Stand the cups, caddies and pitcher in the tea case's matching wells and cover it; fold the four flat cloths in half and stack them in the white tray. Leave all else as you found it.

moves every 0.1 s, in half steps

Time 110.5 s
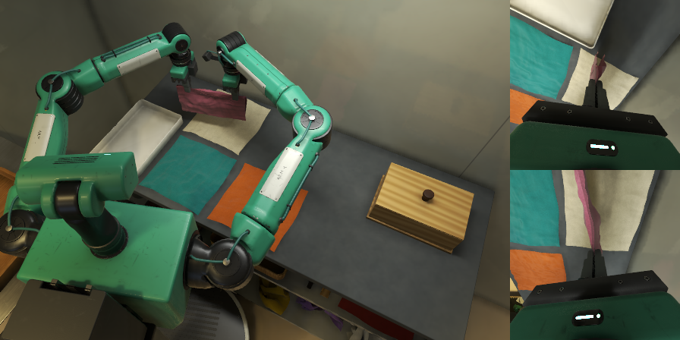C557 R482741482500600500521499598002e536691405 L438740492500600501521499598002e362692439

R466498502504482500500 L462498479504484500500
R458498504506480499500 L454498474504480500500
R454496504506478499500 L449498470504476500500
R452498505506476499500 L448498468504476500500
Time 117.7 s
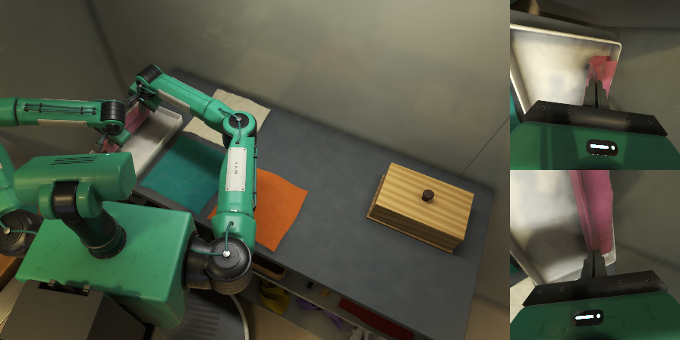C557 R394766490462590520421457543002e488714422 L372765452463590521421457543002e304694422

R525518487 L521518485498498497500
R525520487499500498500 L521518485
R523520488498500497500 L521520485497500499500
R523518488e512502500 L521520485497500499500
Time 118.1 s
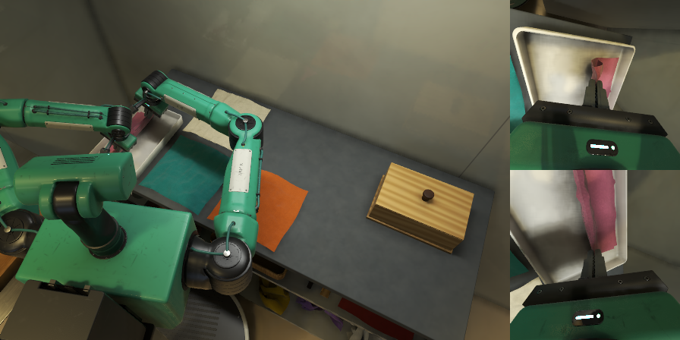C557 R398771487464591519420459543002e493716421 L376770450464591520420459544002e307696424

R525518487 L521518485499500498500
R525516487499500498500 L523518484498500497500
R525518487498500497500 L523518484
R525518487 L523518484
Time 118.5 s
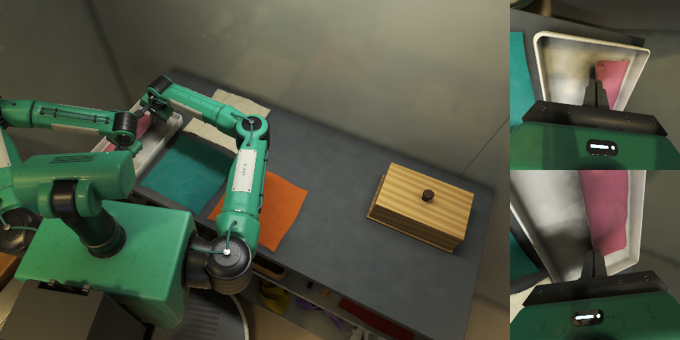C557 R403775485465592518419461544002e497717421 L381774447466592519419461544002e311698427

R527520486501502497500 L523520484499500498500
R527518486501502497500 L523518484498500497500
R525516487 L523516484
R522512489499500498500 L521514485
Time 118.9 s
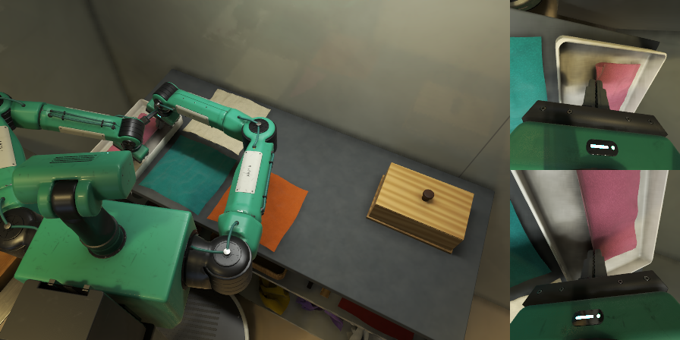C557 R408780482466593518419462544002e503719420 L386779444467593519419462544002e315701430

R520510490 L518512487
R515506494 L511506491
R511502496 L505502492
L503500493
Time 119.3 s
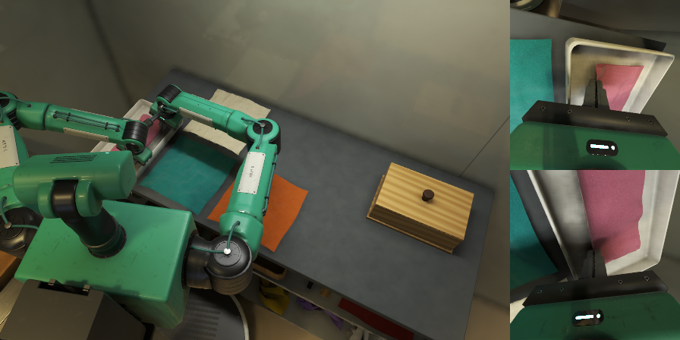C557 R410782481467593517419463544002e505719419 L388780443467593519419462544002e318702431

hold
hold
L499498498
hold
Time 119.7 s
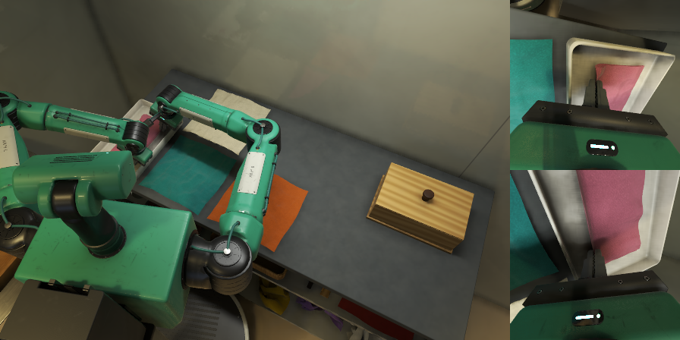C557 R410782481467593517419463544002e505720419 L388780443467593519419463544002e318702431

R503498501502500499515 L500498496498500501515
L500498496
hold
hold
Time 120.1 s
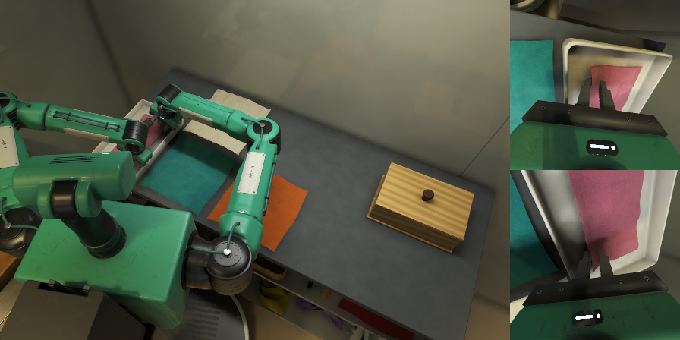C557 R410781481467593518418463544016e505719419 L388780443467593518419463545016e318702431

hold
hold
hold
hold
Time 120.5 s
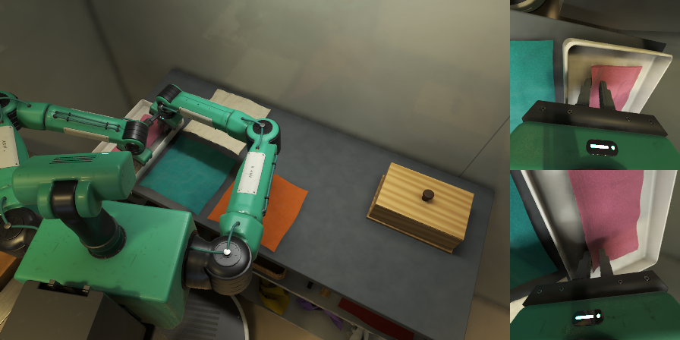C557 R410781481467593518418463544016e505719419 L388780443467593518419463545016e318702431

R503496498 L502496499
R507490496 L503490498
R510478494 L509478495
R511466491500500500503 L511466491500500500503
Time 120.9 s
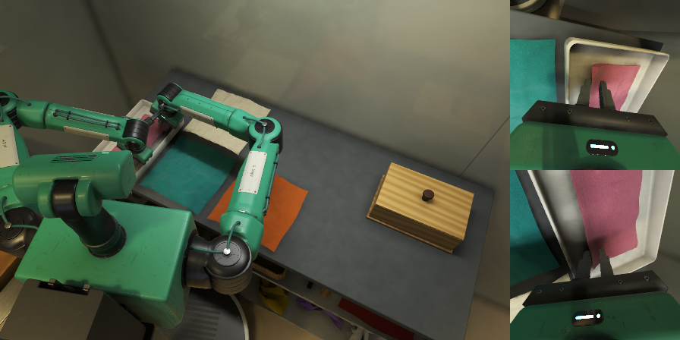C557 R412778481467593518418463544018e507718419 L389777442467593518419463545017e318701431

R514458489499500498500 L514460489499500498500
R516456488497500495505 L516458488498498497505
R518456487496500493500 L517456485496500493500
R518458487495500491504 L517456485496500489504
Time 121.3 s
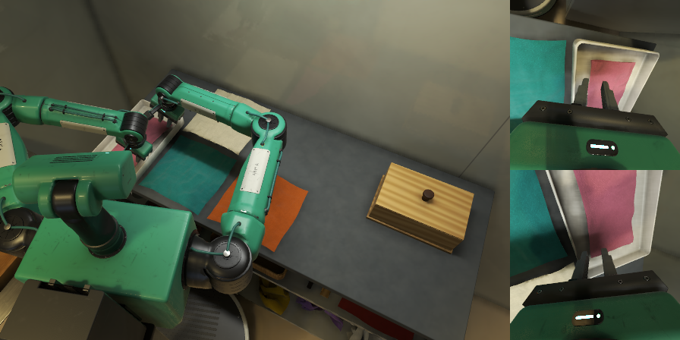C557 R415769478471594515417467545029e509712419 L393768440471595515417467545029e319698431

R516462488496500489500 L515462486496500489500
R514468489497500490500 L513468487495500491500
R511478491497500495500 L508478490497500495500
R507486496498500497500 L506486494498500497500
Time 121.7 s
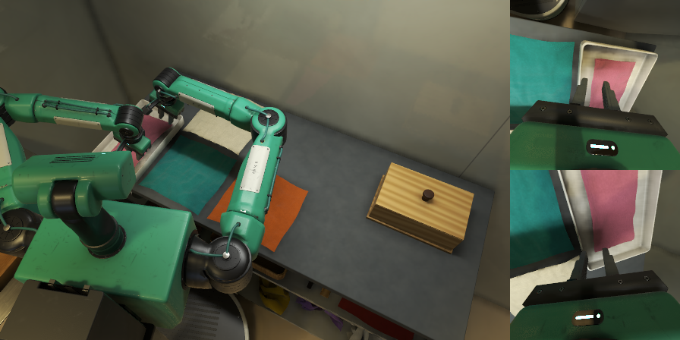C557 R418763477477596513415473546029e509707419 L395762438477596513415474546029e316695430

R503492498 Le502492499
hold
hold
hold
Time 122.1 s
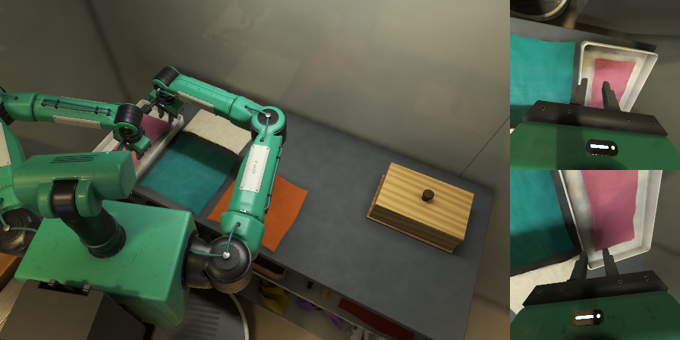C557 R418763477477597513415474546029e509706419 L395762438477597512415474546029e316694429

hold
hold
hold
R502500499
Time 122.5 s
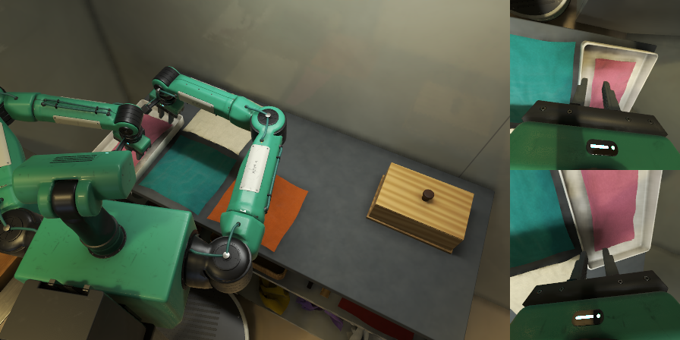C557 R418763477477597513415474546029e509706419 L395762438478597512415474546029e316694429

hold
hold
hold
R508498493499500498503 L508498493500500500503
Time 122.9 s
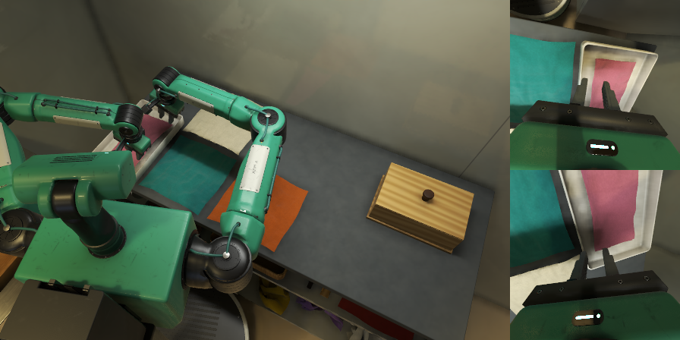C557 R418763477477597513415474546029e509706419 L395762438478597512415474546029e316694429

R515498486498500497506 L516498488499500498506
R528498476497500495500 L529498478497500495500
R537500469496502493505 L538500470495500491505
R547500462495502491500 L548500464494502490500
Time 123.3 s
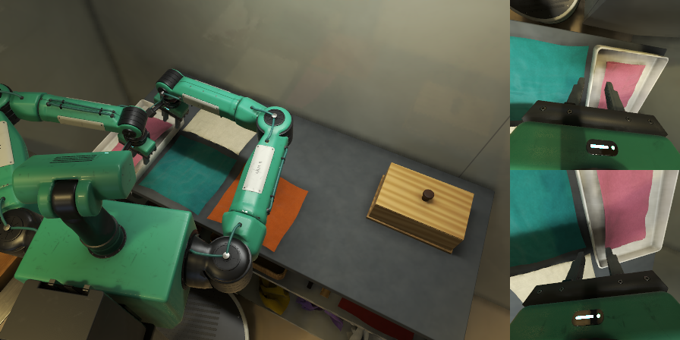C557 R425763471482598510414479547040e513705417 L402762433482598510414480547040e320695431

R552500458494500490504 L554502461494502490504
R553504457494500490500 L554504461494500490500
R553510457493502488500 L552508462494500490503
R551518460494502490500 L552516462494502490500
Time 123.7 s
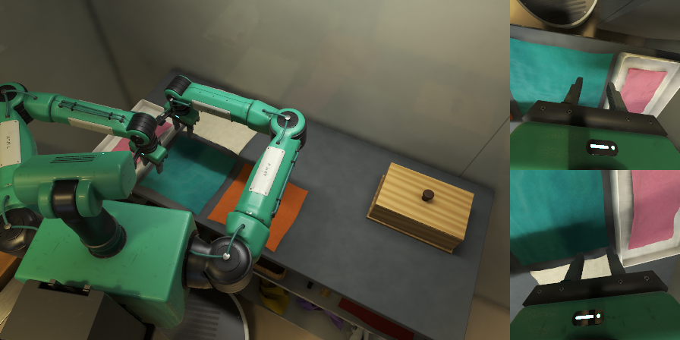C557 R436765462490599506413489549044e522704414 L414764425490599505413489549047e328698435

R550524463494502490504 L550524463494502490500e539518514
R549530466494502490500 L548532467497500490500
R546534468495500491500 L544534469497500490503
R539532472496500493500e522504489 L539532472495502491500
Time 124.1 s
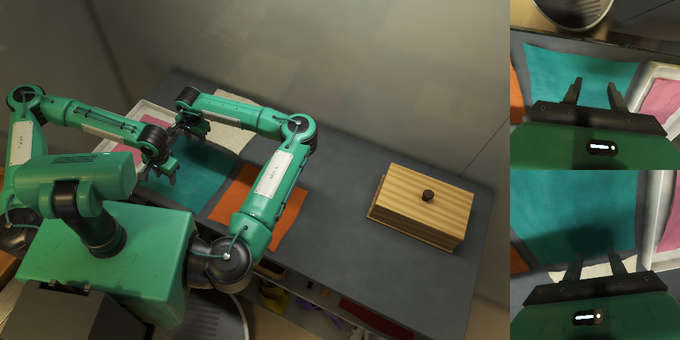C557 R447772455497600502413496550048e529705411 L424771418497600502413497549050e336702438

R534528475496500493500e518506491 L533526478496502493500
R524518481e515508494 L523518484
R513510487499500498500 L514510489499500498500
R506504494 L505504492499500498500
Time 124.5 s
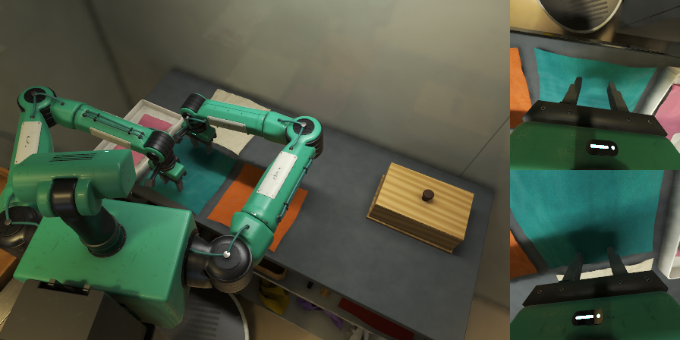C557 R451776452500600500413499550048e533706409 L429775415499600500413500550050e341706439

L501500497
hold
hold
hold
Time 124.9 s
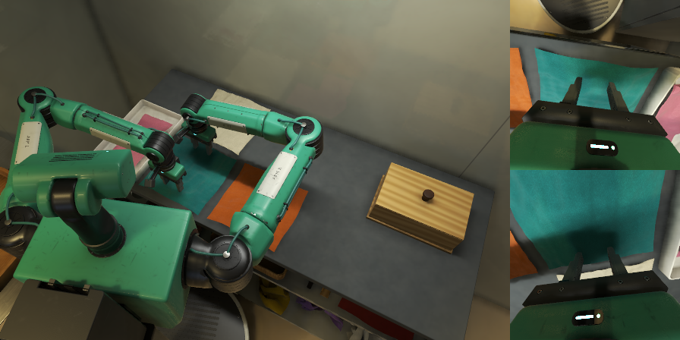C557 R451776452500600500413500550048e533706409 L429775415500600500414500550050e341706439

hold
L497500499
R497498499
hold
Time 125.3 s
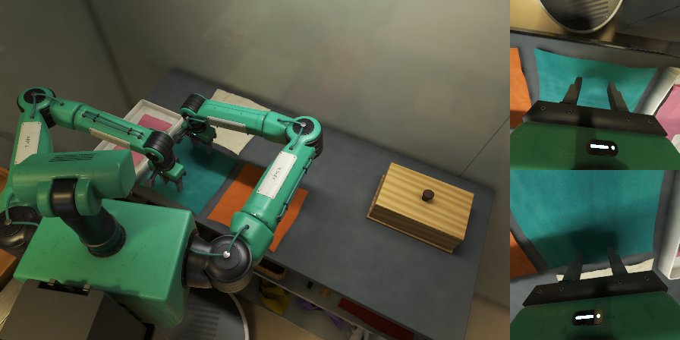C557 R451776452500600500413500550048e533706409 L429775415500600500413500550050e341706439

hold
hold
L499500498
R501502497500500500503 L499502498
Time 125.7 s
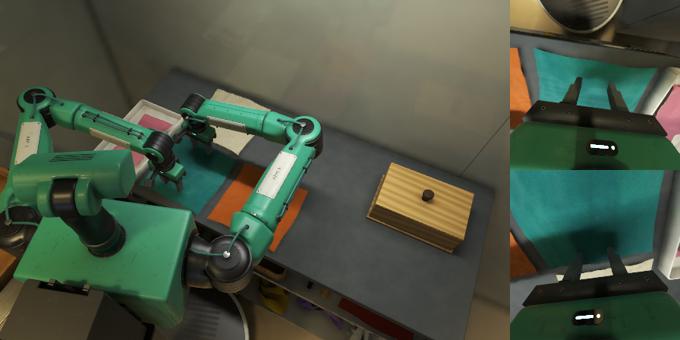C557 R451776452500600500413500550048e533706409 L429775415500600500414500550050e341706439

R501506497 L500506500
R499508498 L500510500
R499510498 L502514499
R501512497 L502516499
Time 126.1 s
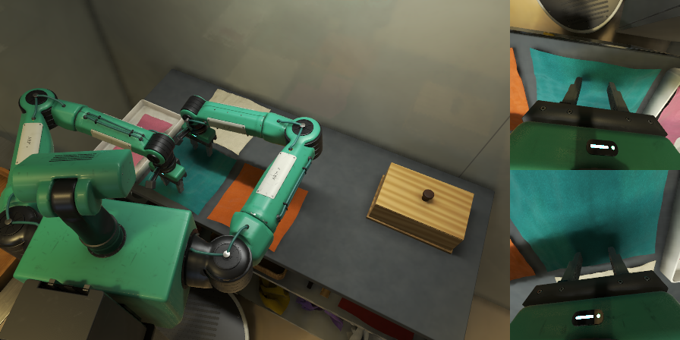C557 R451779452500600500413500550051e533707409 L429778415500600500414500550050e341708439

R501514497 L500516500
R499514498 L500516500
R499512498 L500516500
R502512499 L499514498
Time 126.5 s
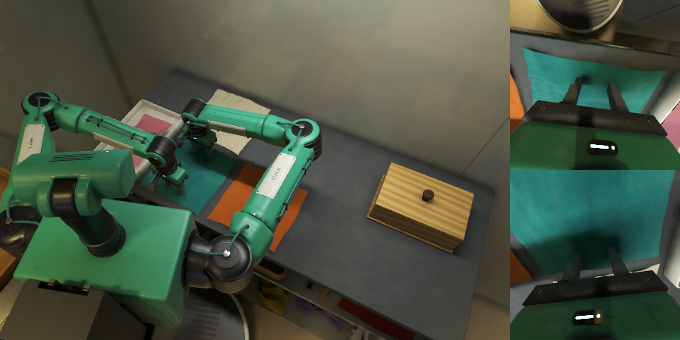C557 R451782452500600500413500550051e533709409 L429782416500600500414500550050e342710439

R502512499 L499512498
R501510497 L502512499
R499506498 L502510499
R499506498 L500512500
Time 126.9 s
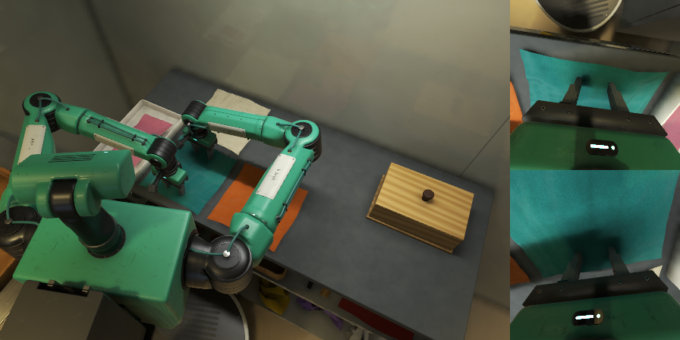C557 R451784452500600500413500550051e532710409 L429783416499600501413499550050e342711440

hold
hold
R501504497 L500508500
R501502497500500500492 L500504500499500498494
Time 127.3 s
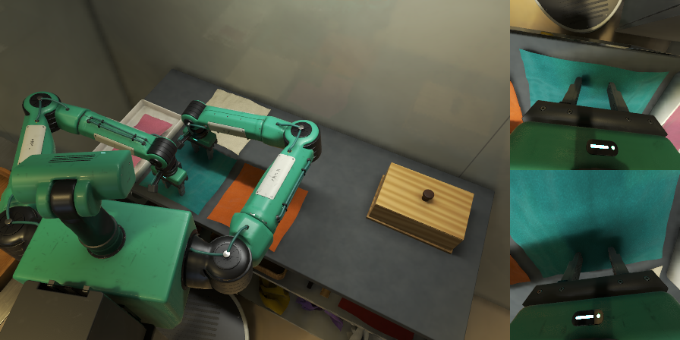C557 R451784452500600500413500550051e532710410 L429783416499600500413499550050e342711440

hold
hold
hold
R499502498500500500494 L502504499499500498493
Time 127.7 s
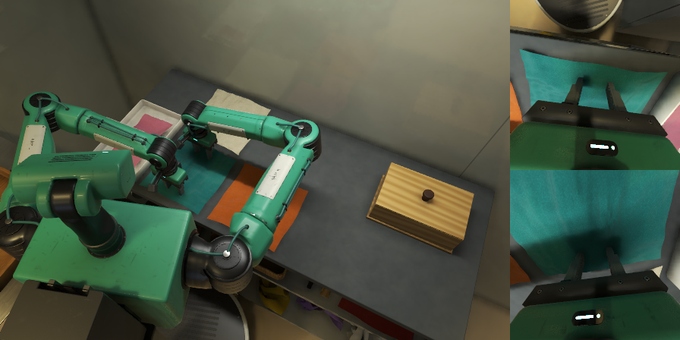C557 R451784452500600500413500550038e532710410 L429783416499600500413499550039e342711440

hold
hold
R501502497500500500494 L503504498499500498493
hold
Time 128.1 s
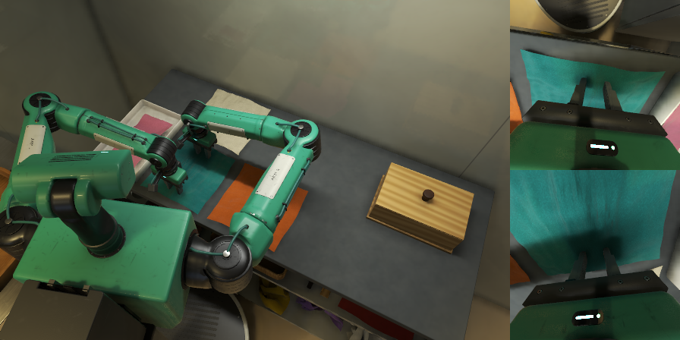C557 R451784452501600500413500550033e532710410 L429783416499600500413499550033e342711440

R501502497500500500493 L503504498499500498492
hold
R501502497498500501494 L502504496499500498493
hold
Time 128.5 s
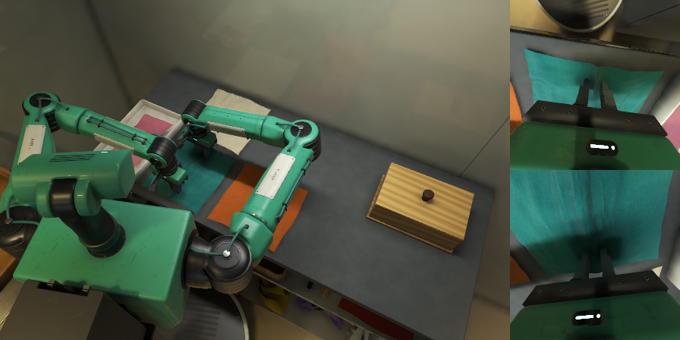C557 R451784452500600500413500550021e532710410 L429783416499600500413499550020e342711440

hold
R501502497500500500493 L501504497499500498493
hold
R501502497500500500494 L502504496499502498494
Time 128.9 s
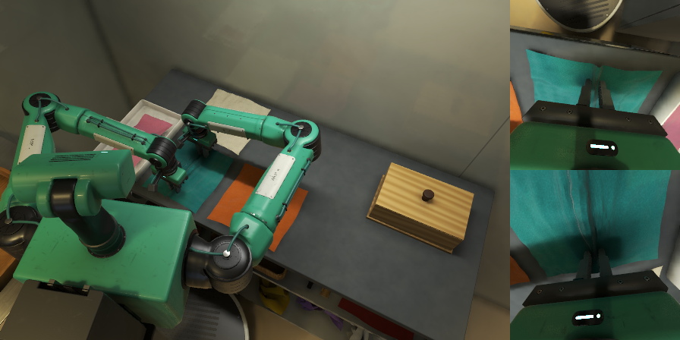C557 R451784452500600500413500550008e532710410 L429783416499600500413499550008e342711440

hold
R501502497500500500495
hold
hold
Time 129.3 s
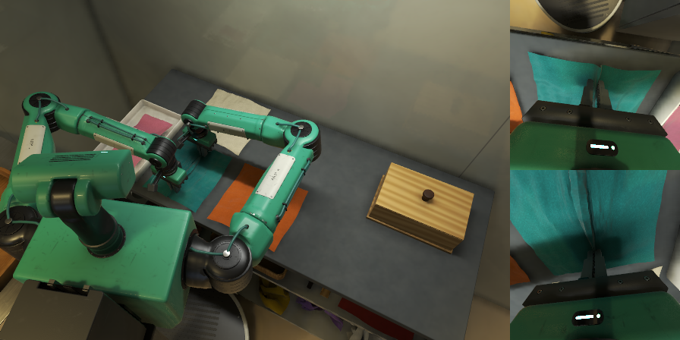C557 R451784452500600500413500550002e532710410 L429783416500600500414499550008e342711439

hold
hold
hold
hold
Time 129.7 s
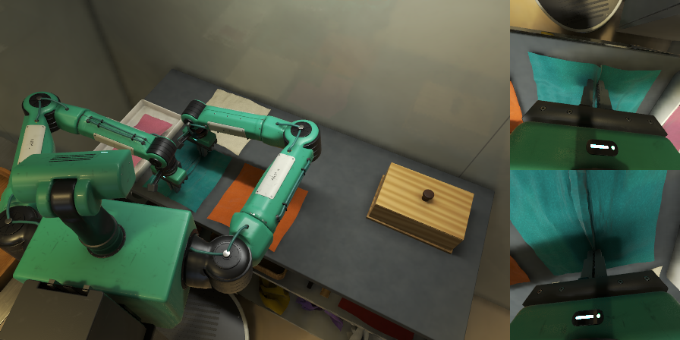C557 R451784452500600500413500550002e532710410 L429783416500600500414499550008e342711439

hold
hold
hold
hold
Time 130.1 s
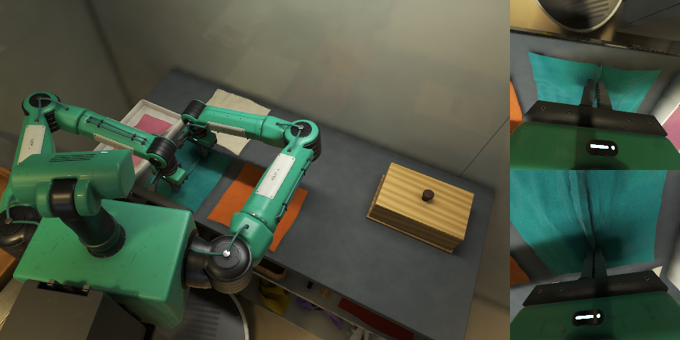C557 R451784452500600500413500550002e532710410 L429783416500600500414499550008e342711439

hold
hold
hold
hold
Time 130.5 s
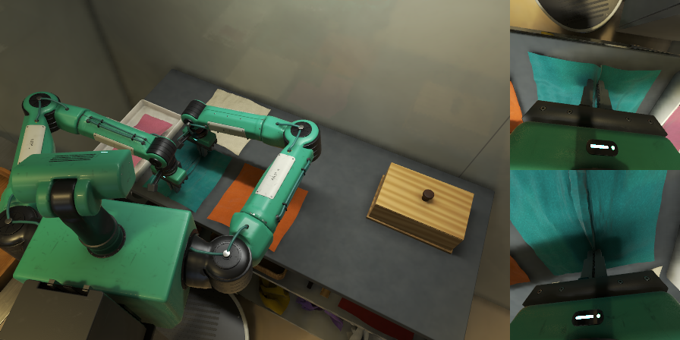C557 R451784452500600500413500550002e532710410 L429783416500600500414499550008e342711439

hold
hold
hold
hold
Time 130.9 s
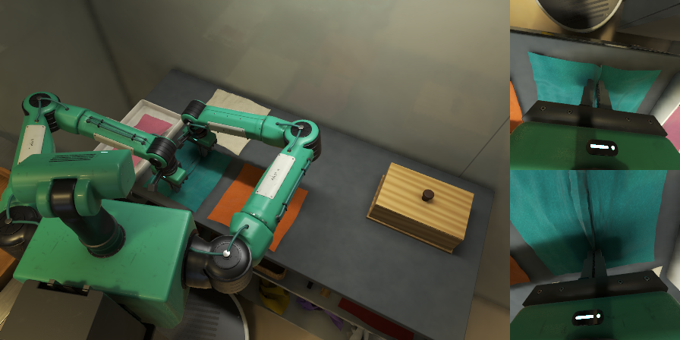C557 R451784452500600500413500550002e532710410 L429783416500600500414499550008e342711439

hold
hold
hold
hold
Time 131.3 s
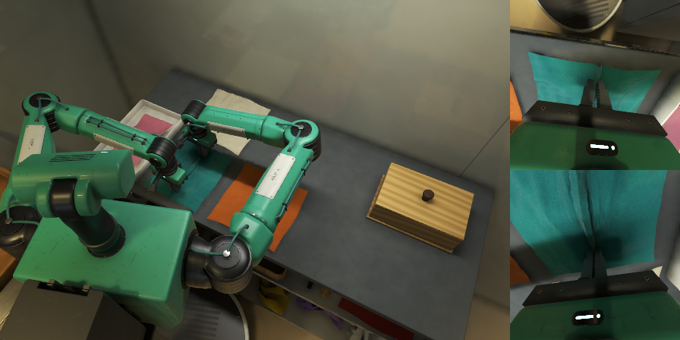C557 R451784452500600500413500550002e532710410 L429783416500600500414499550008e342711439

hold
hold
hold
hold
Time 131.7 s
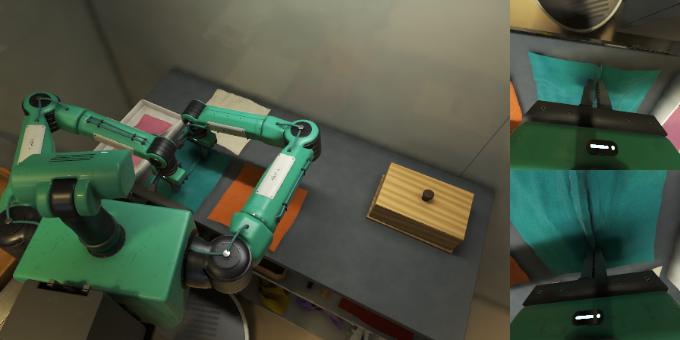C557 R451784452500600500413500550002e532710410 L429783416500600500414499550008e342711439

hold
hold
hold
hold
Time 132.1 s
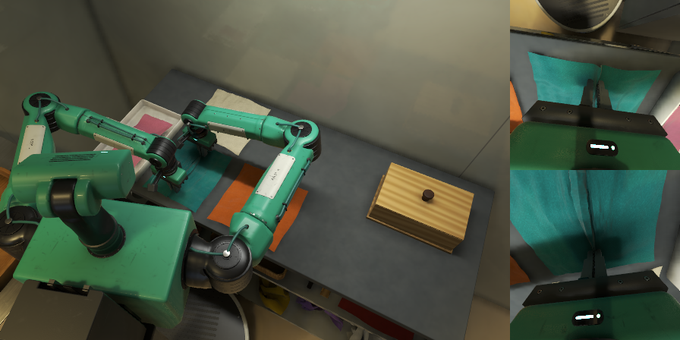C557 R451784452500600500413500550002e532710410 L429783416500600500414499550008e342711439

hold
hold
hold
hold
